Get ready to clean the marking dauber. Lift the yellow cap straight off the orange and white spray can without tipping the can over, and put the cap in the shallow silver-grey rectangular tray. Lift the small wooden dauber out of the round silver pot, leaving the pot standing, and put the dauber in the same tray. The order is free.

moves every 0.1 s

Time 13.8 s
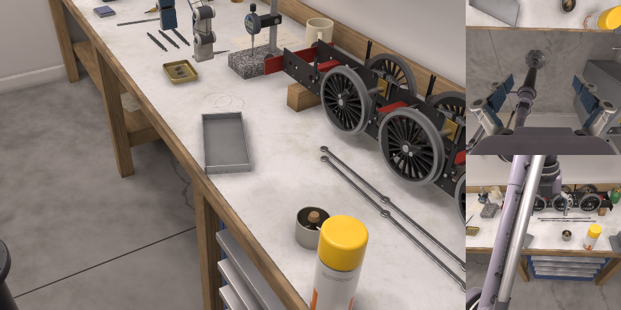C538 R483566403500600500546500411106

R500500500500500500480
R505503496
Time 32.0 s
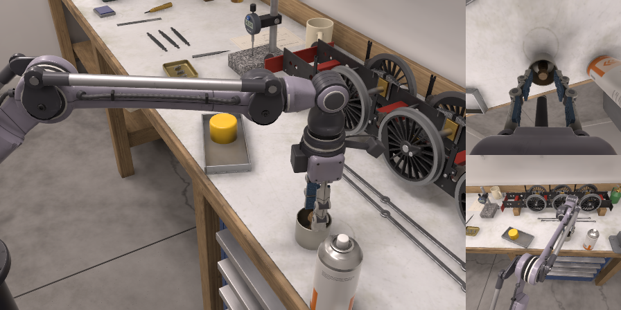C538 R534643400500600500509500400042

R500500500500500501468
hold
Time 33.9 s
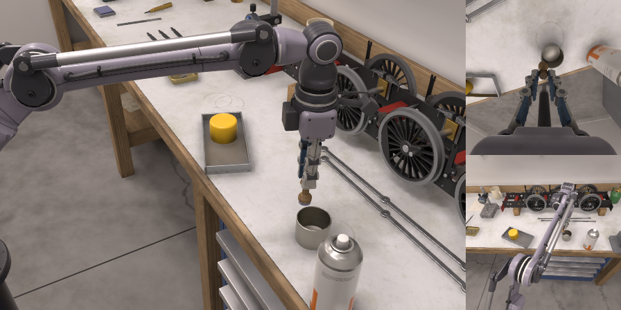C538 R530627406500600500509500400018

R471495545
R470494545
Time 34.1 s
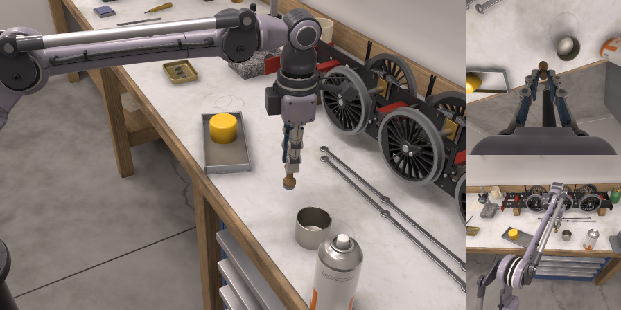C538 R522626418500600499509499400018

R470494545
R469495545
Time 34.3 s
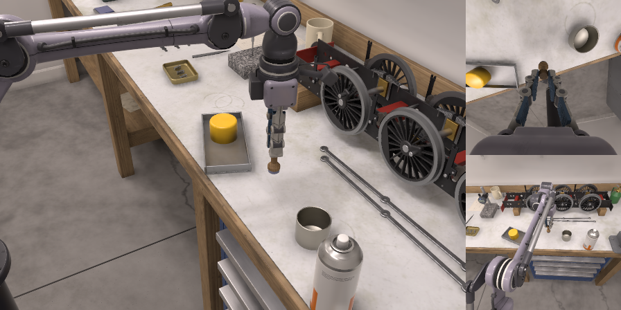C538 R516625428500600499509499400018

R469497546
R470500546
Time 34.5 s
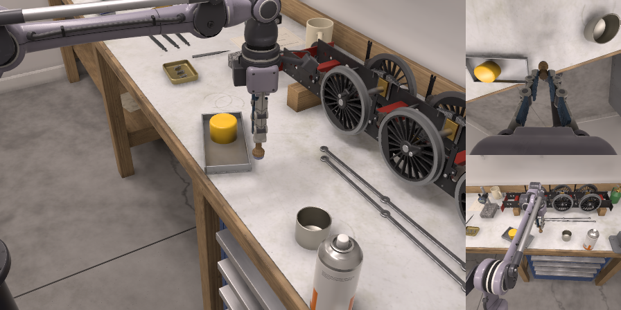C538 R509624438500600499509499400018

R470506545
R471513543
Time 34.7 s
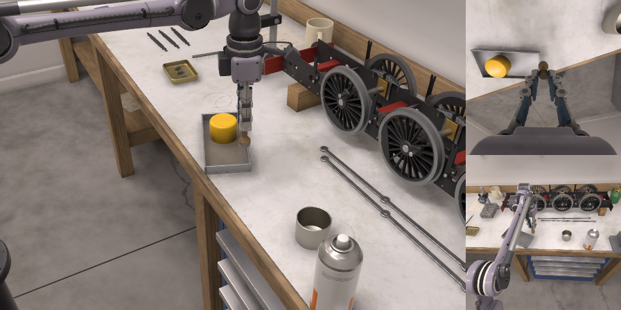C538 R504624446500600499509499400018

R476522537
R482529529
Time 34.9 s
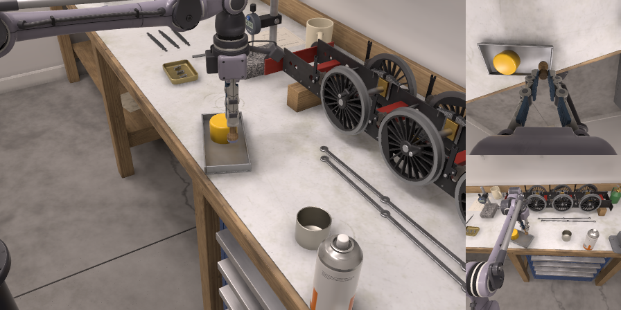C538 R497629456500600499509499400018

R489532517
R496528507
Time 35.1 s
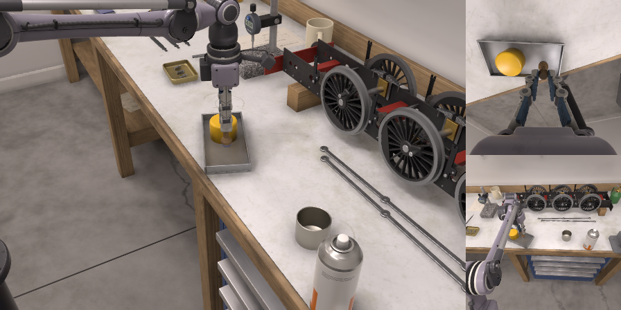C538 R495636461500600499509499400018

R499521501
R500514500
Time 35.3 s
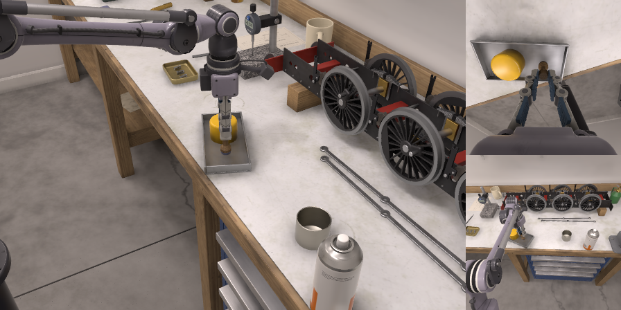C538 R494640461500600500509500400018

R500507500
hold
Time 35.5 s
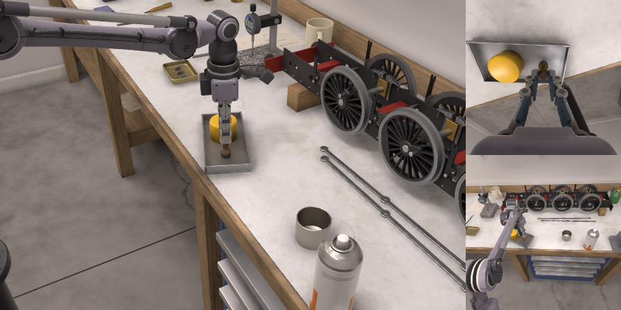C538 R494643461500600500509500400018

hold
hold
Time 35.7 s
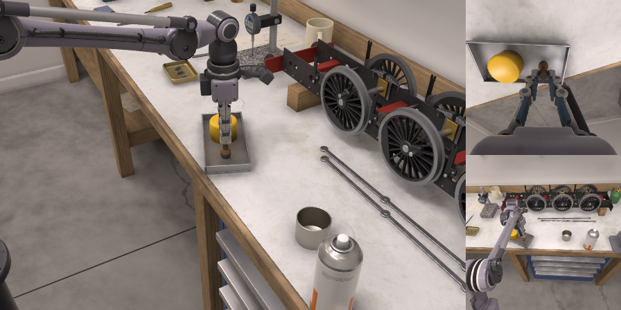C538 R494643461500600500509500400018

R501499500500500500527
hold
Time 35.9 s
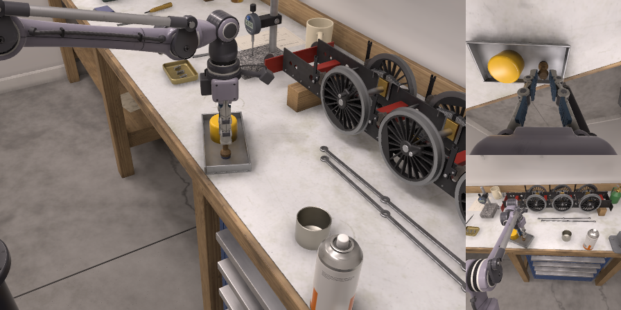C538 R494643461500600500509500400031

R500500500
hold
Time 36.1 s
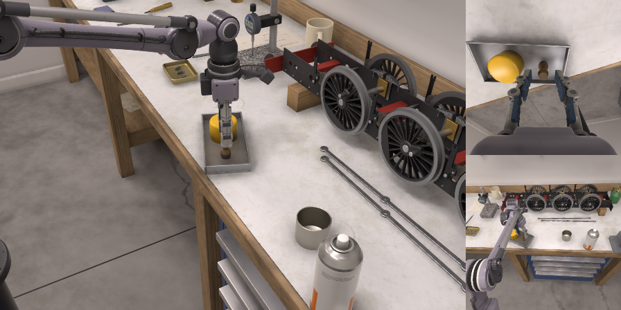C538 R494643461500600500509500400045

R500495500
R500487500
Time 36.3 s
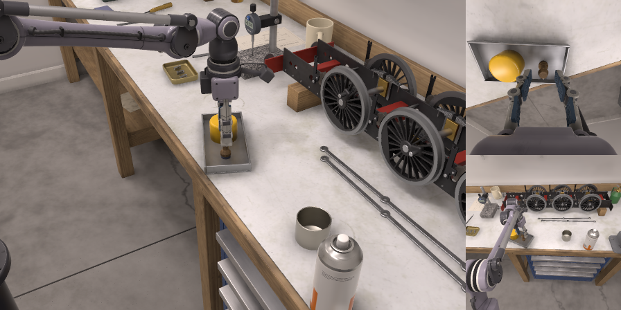C538 R494641461500600500509500400045

R499477499
R498467499
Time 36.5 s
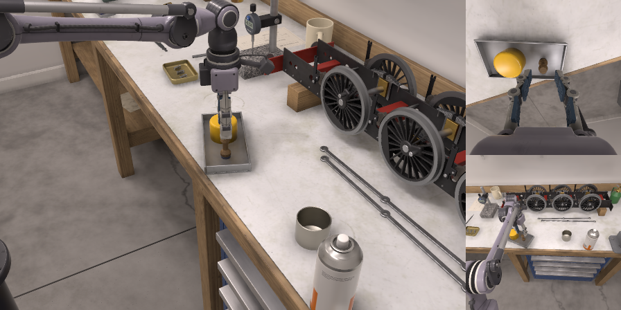C538 R494636461500600500509500400045

R495460496
R489458493
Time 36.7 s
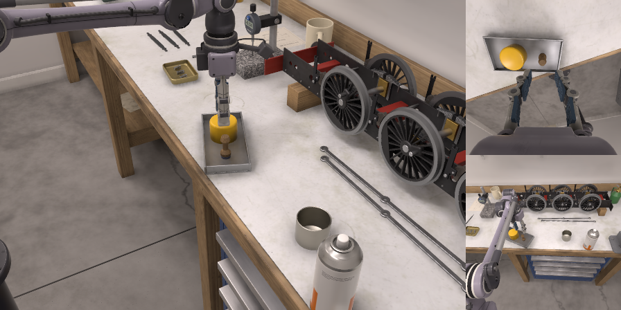C538 R493629460500600500509500400045

R483462488
R477470485
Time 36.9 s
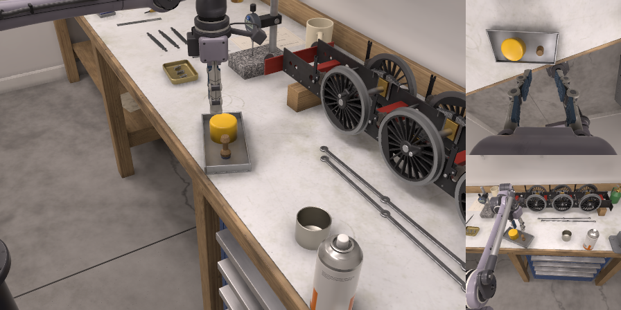C538 R489619457500600500509500400045

R477478485
R481485488
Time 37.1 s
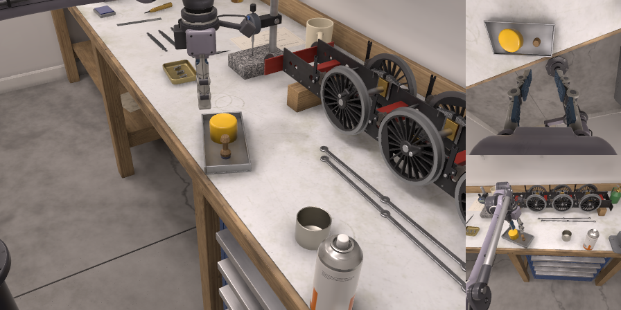C538 R484614454500600500509500400045

R489492493500499500500
R495497497
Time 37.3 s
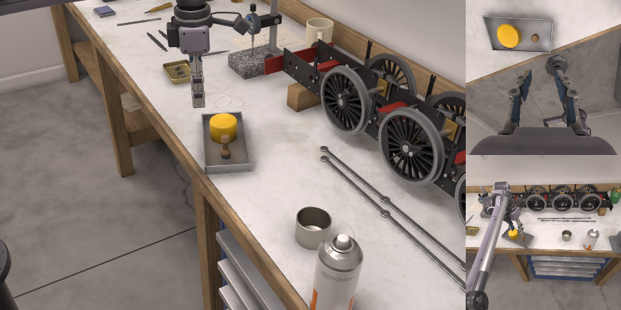C538 R482613453500600500509500400045

R499500499500500500500
R500500500
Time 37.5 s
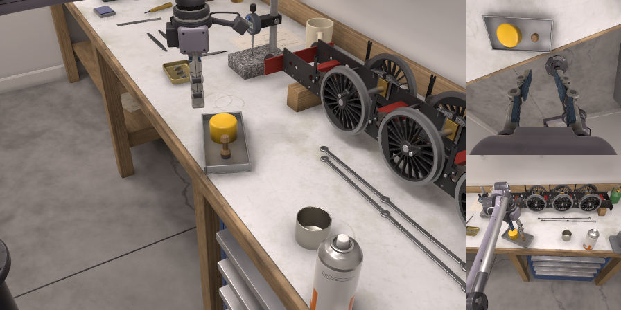C538 R482613453500600500509500400045

hold
R500500500
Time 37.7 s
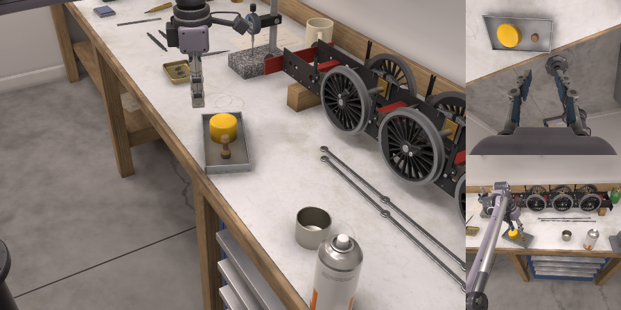C538 R482613453500600500509500400045

hold
hold
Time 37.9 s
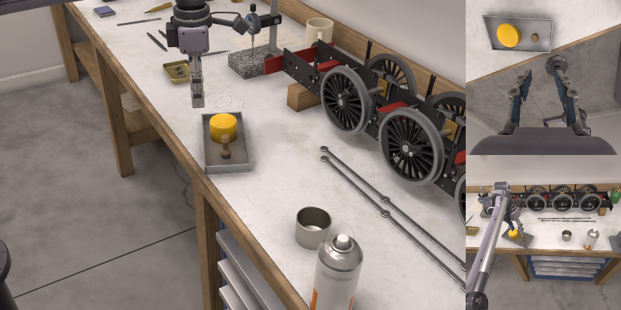C538 R482613453500600500509500400045

hold
hold
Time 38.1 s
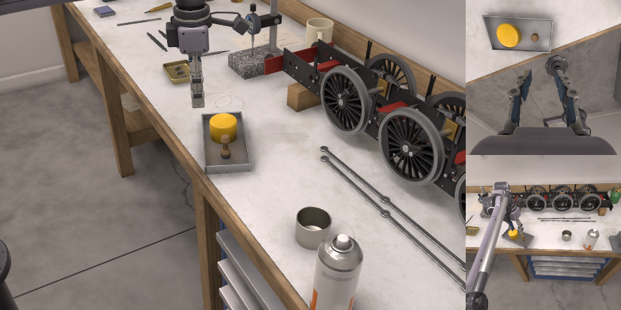C538 R482613453500600500509500400045

done
